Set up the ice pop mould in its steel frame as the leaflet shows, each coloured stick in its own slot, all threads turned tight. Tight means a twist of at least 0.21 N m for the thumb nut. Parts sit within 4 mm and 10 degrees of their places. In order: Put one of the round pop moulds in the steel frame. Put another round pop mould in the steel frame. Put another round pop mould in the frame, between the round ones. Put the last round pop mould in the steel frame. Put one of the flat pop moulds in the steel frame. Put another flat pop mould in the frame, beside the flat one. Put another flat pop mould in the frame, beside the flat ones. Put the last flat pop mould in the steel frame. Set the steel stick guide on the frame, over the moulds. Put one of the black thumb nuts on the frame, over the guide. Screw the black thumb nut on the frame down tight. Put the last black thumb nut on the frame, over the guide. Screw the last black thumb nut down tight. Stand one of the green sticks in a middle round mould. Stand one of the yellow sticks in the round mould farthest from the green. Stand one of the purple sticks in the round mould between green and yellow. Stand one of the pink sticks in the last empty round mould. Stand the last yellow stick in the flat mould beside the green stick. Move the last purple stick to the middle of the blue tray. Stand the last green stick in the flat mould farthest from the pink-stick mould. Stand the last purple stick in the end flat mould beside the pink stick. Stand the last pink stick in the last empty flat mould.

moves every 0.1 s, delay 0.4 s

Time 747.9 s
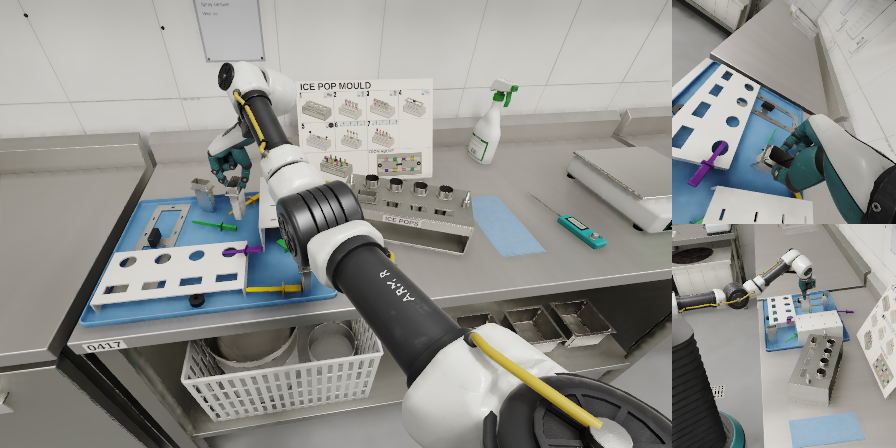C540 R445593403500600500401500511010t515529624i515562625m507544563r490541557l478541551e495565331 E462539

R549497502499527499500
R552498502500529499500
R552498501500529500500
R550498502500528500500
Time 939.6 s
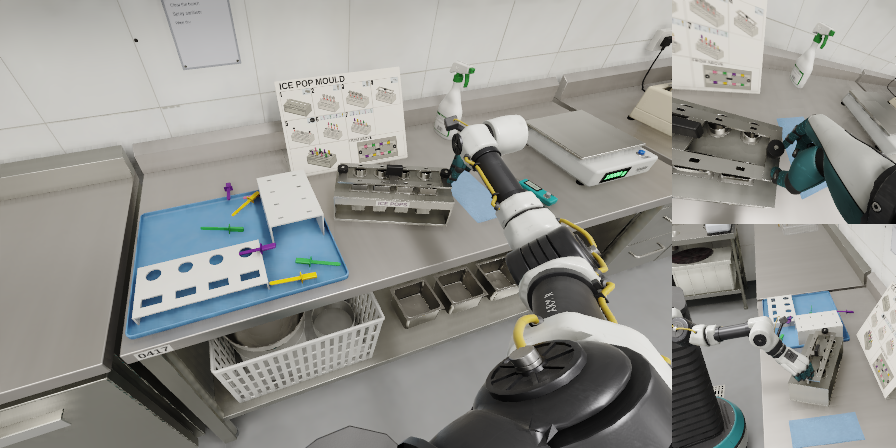C545 R576629429475597508532500595016t515525624i515568625m507543574r490540566l479539559e568588322 E466545

R485499501t506503501
R484500504t508504501i500501500
R484500507t509507500
R487500500t509510499
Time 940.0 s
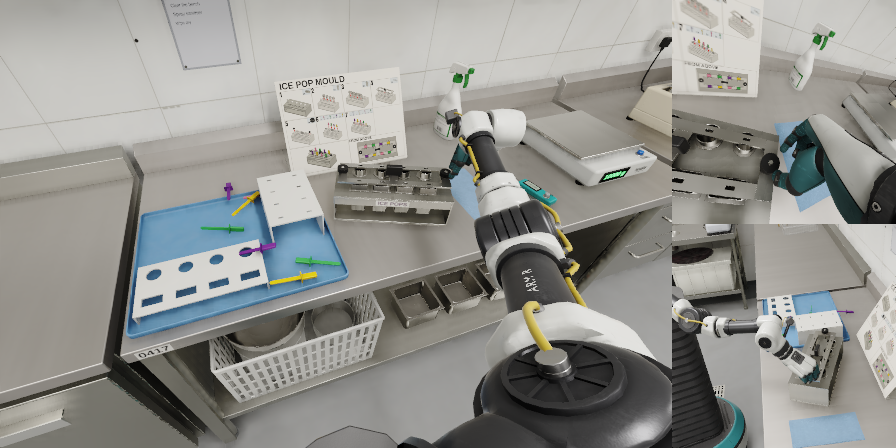C545 R577628434476597508532501595019t510522624i515567625m507543574r490540566l479539559e561585328 E466545

R490499488t505512499
R493499478t500505499
R497497479t497499500
R504497487
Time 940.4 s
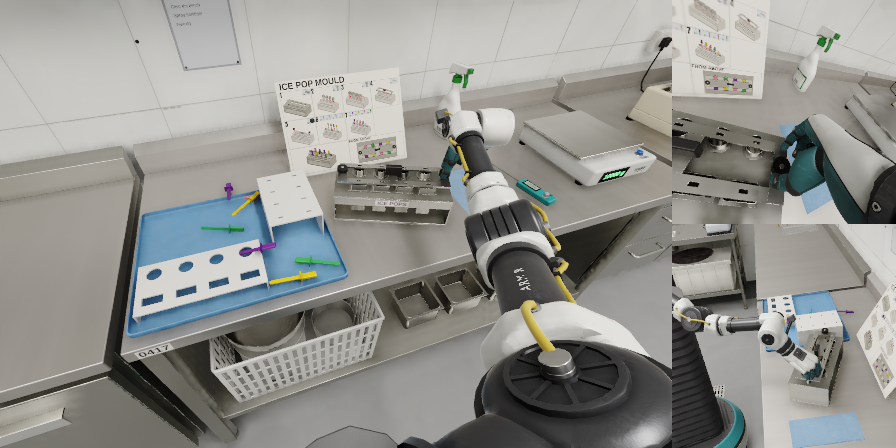C545 R571628436475597508532501595022t516520625i515568625m507543574r490540566l479539559e558585329 E466545

R510497494t498497500
R513497495
R515498493t499499500i498495499
R516498490i498492499
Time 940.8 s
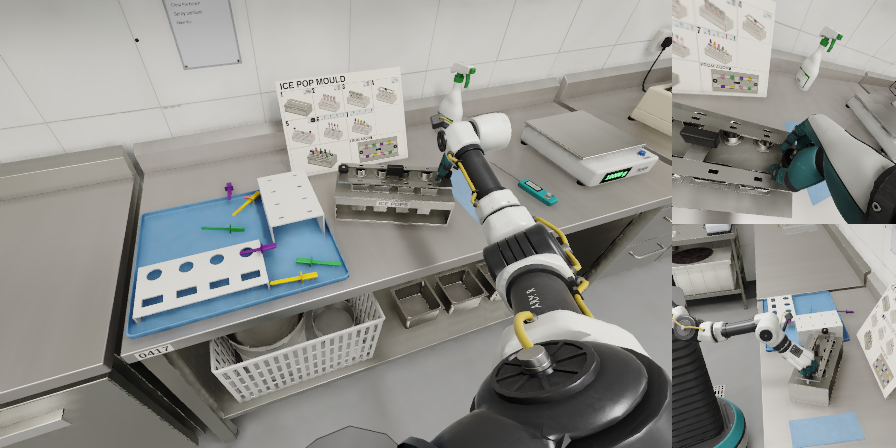C545 R569629429475597508532500595016t517527624i516571626m507543574r490540566l479539559e568591320 E466545

R515498494i498489498
R513498505i500486498
R508497517i501489498
R502498518i500498500
